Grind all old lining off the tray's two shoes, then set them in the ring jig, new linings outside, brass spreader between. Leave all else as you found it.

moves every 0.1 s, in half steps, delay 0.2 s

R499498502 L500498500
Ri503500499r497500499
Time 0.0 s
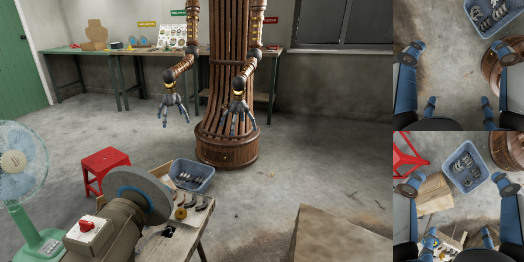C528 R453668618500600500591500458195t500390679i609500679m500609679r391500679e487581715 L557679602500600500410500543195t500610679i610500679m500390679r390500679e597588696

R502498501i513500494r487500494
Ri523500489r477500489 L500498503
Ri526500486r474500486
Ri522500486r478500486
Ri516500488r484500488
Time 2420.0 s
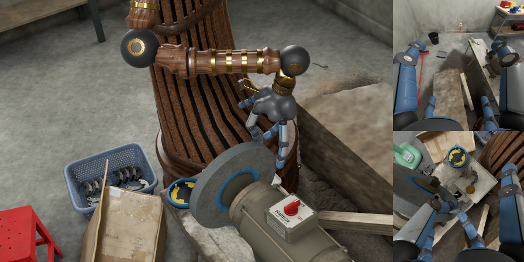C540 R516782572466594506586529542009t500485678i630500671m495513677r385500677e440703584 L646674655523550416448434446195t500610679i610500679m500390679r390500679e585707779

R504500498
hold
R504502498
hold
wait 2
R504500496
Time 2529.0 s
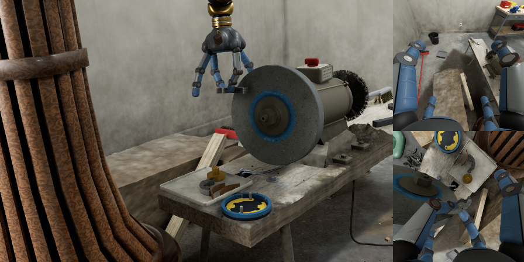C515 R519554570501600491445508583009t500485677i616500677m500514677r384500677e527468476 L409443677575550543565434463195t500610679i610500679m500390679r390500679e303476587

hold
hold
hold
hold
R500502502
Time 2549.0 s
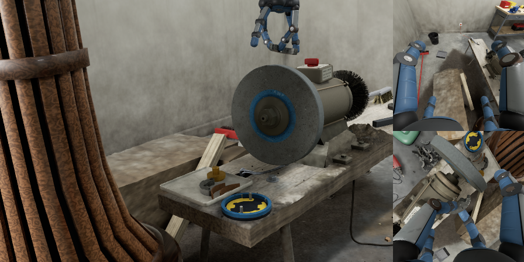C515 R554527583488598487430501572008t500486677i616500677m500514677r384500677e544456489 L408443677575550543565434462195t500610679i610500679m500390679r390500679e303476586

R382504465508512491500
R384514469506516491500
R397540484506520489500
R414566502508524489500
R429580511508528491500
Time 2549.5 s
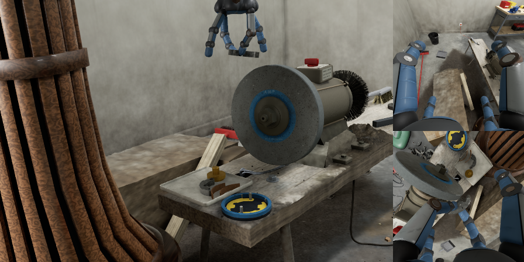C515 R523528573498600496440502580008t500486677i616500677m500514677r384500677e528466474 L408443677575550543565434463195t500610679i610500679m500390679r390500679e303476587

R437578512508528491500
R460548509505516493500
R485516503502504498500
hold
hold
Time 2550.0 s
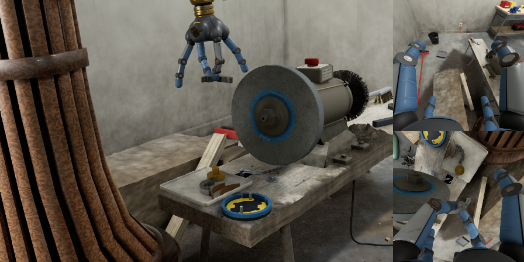C515 R508545575506600502458501591008t500486677i616500677m500514677r384500677e517473473 L408443677575550543565434463195t500610679i610500679m500390679r390500679e303476587

hold
hold
hold
hold
hold
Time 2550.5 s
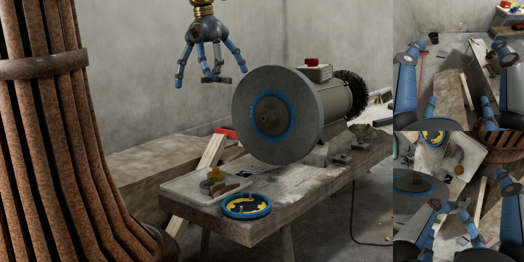C515 R508545575506600502457500590008t500486677i616500677m500514677r384500677e517473472 L409443677575550543565434463195t500610679i610500679m500390679r390500679e303476587

hold
R517516497485492501500
R534532490473484503500e527498538
R541538489471484505500e531496541
R536534491475486505500
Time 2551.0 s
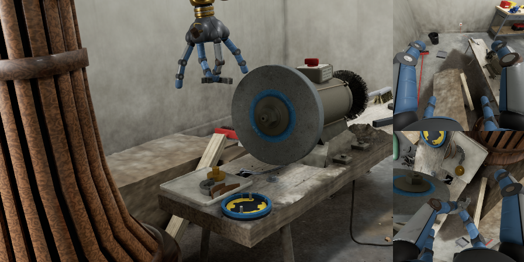C515 R511547574505600496454506588008t500486677i616500677m500514677r384500677e519473477 L408443677575550543565434463195t500610679i610500679m500390679r390500679e303476587

R528524491
R520516494496498499500
R509508496t500514491m500476483
hold
R500502502
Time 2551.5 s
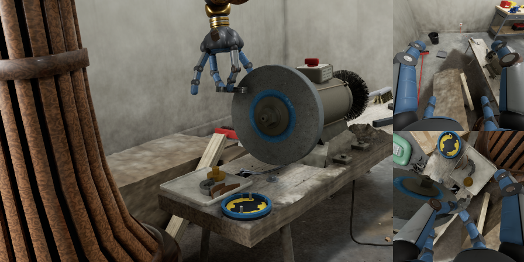C515 R519554571503598482446517583008t500486677i616500677m500514677r384500677e522473482 L409443677575550543565434463195t500610679i610500679m500390679r390500679e303476587

hold
hold
hold
hold
R503500507495500503500
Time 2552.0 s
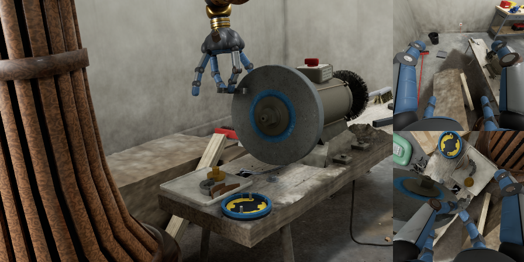C515 R519554570503598482446517583008t500486677i616500677m500514677r384500677e522473482 L409443677575550543565434463195t500610679i610500679m500390679r390500679e303476587

R504498509490500508500
R504500509
R503502507
R501500504
R501500506
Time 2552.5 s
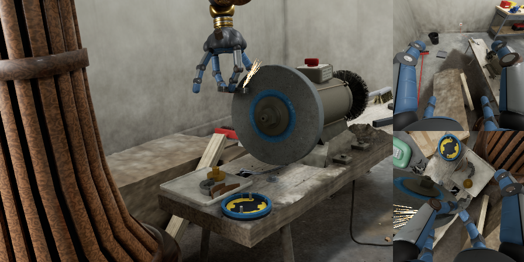C515 R520554571499597478446518582008t500485677i616500677m499513677r384500677e523474486 L409443677575550543565434463195t500610679i610500679m500390679r390500679e303476587

hold
R503502507t500515491m503476484
hold
R503502507
R505502507
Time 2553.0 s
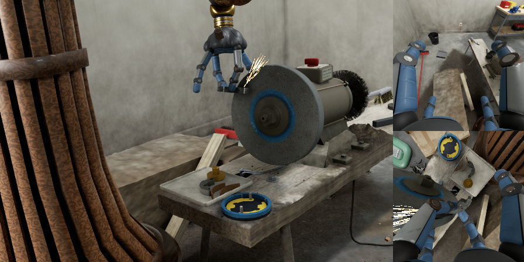C515 R520554572499597478446518582008t500485677i616500677m497513677r384500677e523474486 L409443677575550543565434463195t500610679i610500679m500390679r390500679e303476587

R505502507m506477484
hold
hold
Rt499516490m508479486
hold
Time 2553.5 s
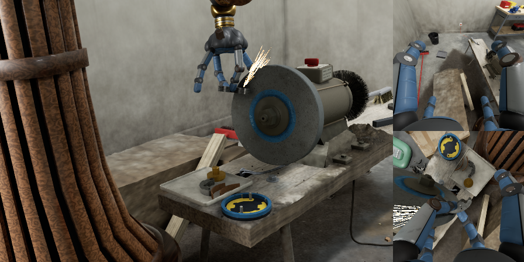C515 R521554572499597477446519582007t500485678i616500677m496512676r384500677e523474487 L409443677575550543565434463195t500610679i610500679m500390679r390500679e303476587

hold
hold
Rt499516490m509479486
Rt499516490
Rt499516490m510479486
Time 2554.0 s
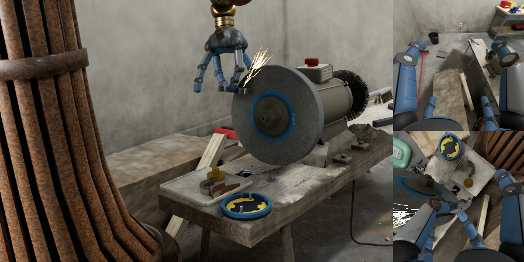C515 R521554572499597477446519582007t500485678i616500677m496512676r384500677e523474487 L409443677575550543565434463195t500610679i610500679m500390679r390500679e303476587

R504502503503500496500t498516490
R504502503503500494500t498516490
Rt498516490
Rt498516490m511479486
Rt498516490
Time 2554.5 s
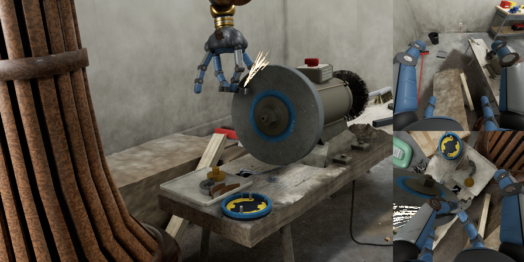C515 R521554572501598479447519583007t500485678i616500677m497512676r384500677e522474486 L409443677575550543565434463195t500610679i610500679m500390679r390500679e303476587

R501502504502498500500t498517490
Rt498517489
Rt498517489m512479486
Rt498517489
Rt497517489
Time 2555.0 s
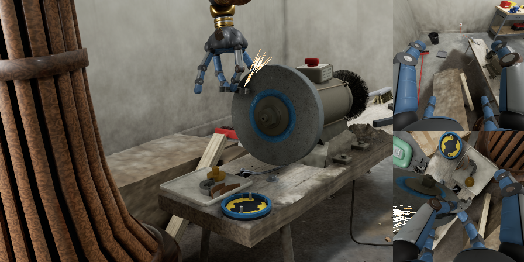C515 R521554572501598479448518583007t500485678i616500677m497512676r384500677e522474485 L409443677575550543565434463195t500610679i610500679m500390679r390500679e303476587

Rt497517489
Rt497517489
Rt497517489m513479486
Rt497517489
Rt497517489
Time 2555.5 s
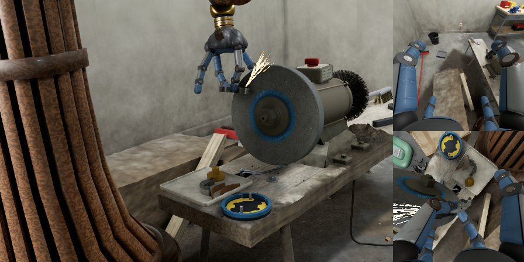C515 R521554572501598479448518583007t500485677i616500677m497512676r384500677e522474485 L409443677575550543565434463195t500610679i610500679m500390679r390500679e303476587

R501502506500500498500t497517489m514480486
R501502506501502496500t497517489
Rt497517489
Rt497517489
Rt497517489
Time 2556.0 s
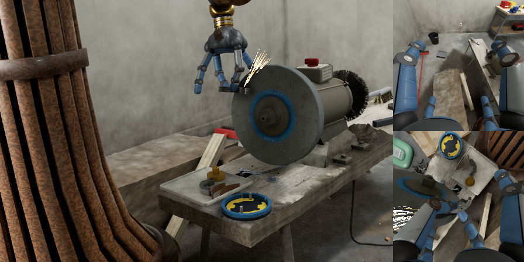C515 R521554572502598479449519584007t500485677i616500677m497512676r384500677e522474485 L409443677575550543565434463195t500610679i610500679m500390679r390500679e303476587

Rt496517489m514480486
Rt496517489
Rt496517489
Rt497517489m515480486
Rt496517489
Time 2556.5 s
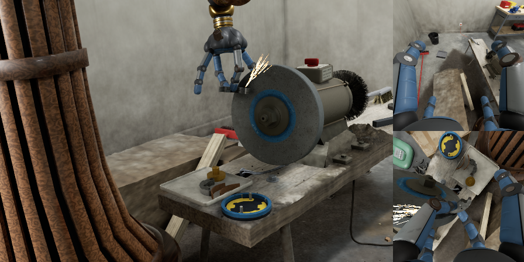C515 R521554572502598479449519584007t500485677i616500677m498512676r384500677e522474485 L409443677575550543565434463195t500610679i610500679m500390679r390500679e303476587

Rt496517489
Rt496517489
Rt496518488m511480487
R501500504502500500500t496518488m510481487
R501500504502502498500t496519488
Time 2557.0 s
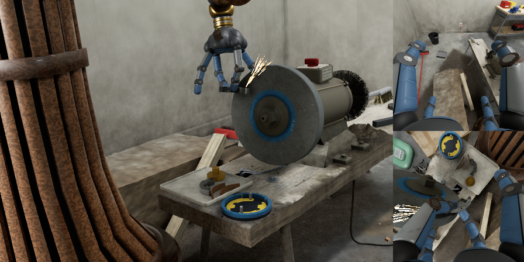C515 R521554572503598479449519584008t500484678i616500677m501512676r384500677e522474485 L409443677575550543565434463195t500610679i610500679m500390679r390500679e303476587

Rt496519488
R501502506500500498500t496519488
Rt496519488
Rt496519488m509480487
Rt497519488
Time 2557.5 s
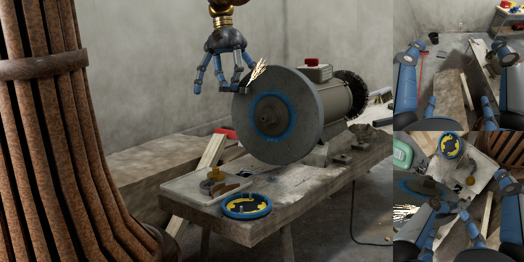C515 R521554572503598480452519585009t500484678i616500677m502513677r384500677e521474485 L409443677575550543565434463195t500610679i610500679m500390679r390500679e303476587

Rt497519488
Rt497519488
Rt497519488
Rt496519488m508481487
Rt497519488
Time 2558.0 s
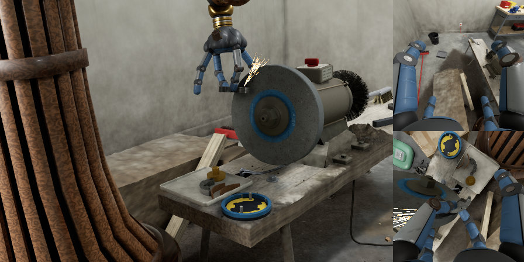C515 R521554572503598480452519585009t500484678i616500677m502513677r384500677e521474485 L409443677575550543565434463195t500610679i610500679m500390679r390500679e303476587

Rt497519488
Rt497519488
Rt497519488m508481488
Rt497519488
R501502504502500500500t497519488
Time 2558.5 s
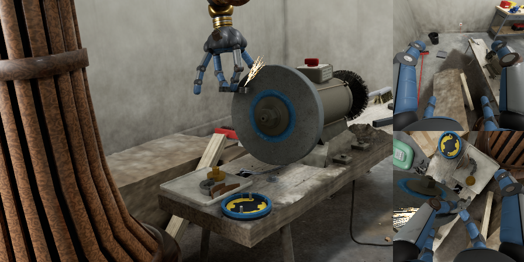C515 R521554572503598480452519585009t500484678i616500677m502513677r384500677e521474485 L409443677575550543565434463195t500610679i610500679m500390679r390500679e303476587

R501502506502504498500t497519488
R501502506502504498500t497519488m507481488
Rt497519488
Rt497519488
Rt497519488
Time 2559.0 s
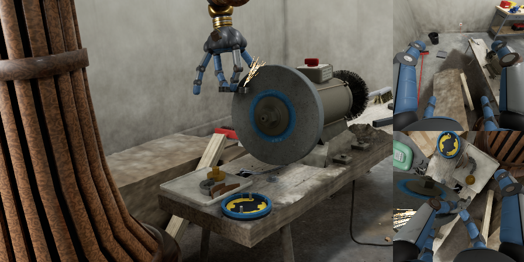C515 R521554572503598481454518587009t500484678i616500677m502513677r384500677e520475484 L409443677575550543565434463195t500610679i610500679m500390679r390500679e303476587

Rt497519488
Rt497519488
Rt497519488
Rt497519488m506481488
Rt497520488
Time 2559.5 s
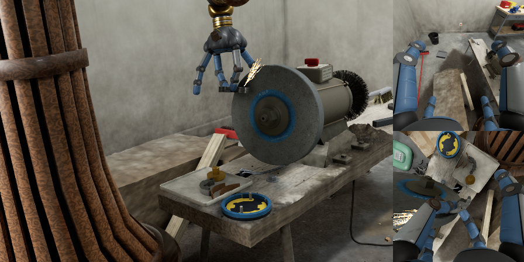C515 R521554572503598481454518587009t500484678i616500677m502513677r384500677e520475484 L409443677575550543565434463195t500610679i610500679m500390679r390500679e303476587

Rt497520488
Rt497520487
Rt498519487
R502502502t498519487
R498502500t498519487
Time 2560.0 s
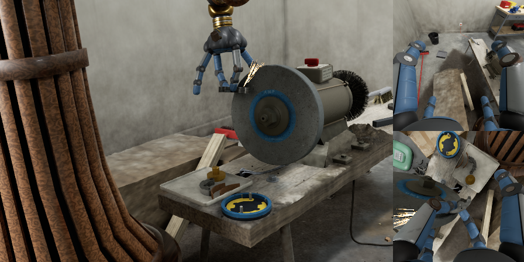C515 R521554572503598481454518587009t500484678i616500677m502513677r384500677e521475484 L409443677575550543565434463195t500610679i610500679m500390679r390500679e303476587

R493502495t497519488m505481488
R489500492t497519488
R488500490t498518488m502480487
R488500490t498517489m497479487
R489500492t498516489m494478486
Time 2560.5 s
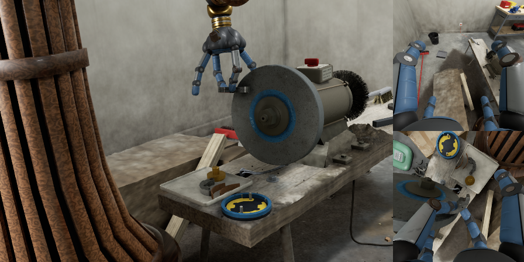C515 R520554571503598482454518587008t500486677i616500677m508514677r384500677e520474482 L409443677575550543565434463195t500610679i610500679m500390679r390500679e303476587

Rt498516490
Rt499516490m494478486
Rt499516490m494478486
hold
hold
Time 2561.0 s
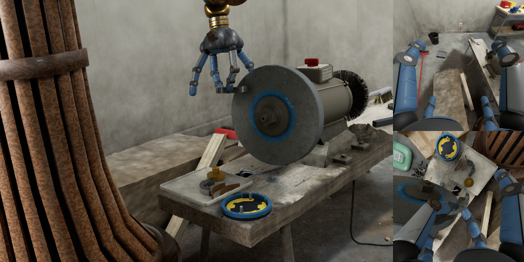C515 R518553569503598482454518587008t500486676i616500677m507514678r384500677e520474480 L409443677575550543565434463195t500610679i610500679m500390679r390500679e303476587

Rt499516490m492478486
hold
hold
hold
hold
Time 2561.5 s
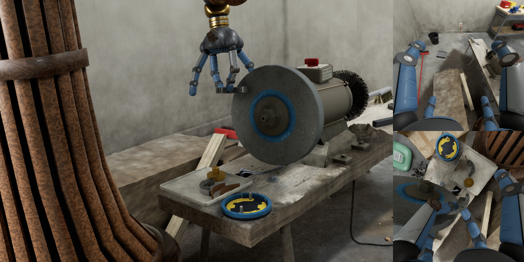C515 R518553569503598481454518587008t500486677i616500677m505514678r384500677e520474480 L409443677575550543565434463195t500610679i610500679m500390679r390500679e303476587

R485470501m492477485
R471440501500496500500e509488483
R467432494506482501500e525472466
R467438483512464502500
R468448474518448503500
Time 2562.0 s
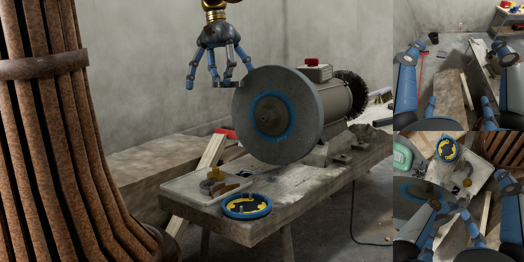C515 R513543568504599484449516584008t500486677i616500677m501514678r384500677e522472478 L409443677575550543565434463195t500610679i610500679m500390679r390500679e304476587

R469456470520440504500
R472460468520436502500
R473462472518440499500e539422426
R483476484511464498500e516454446
R493494497504488501500e502480470
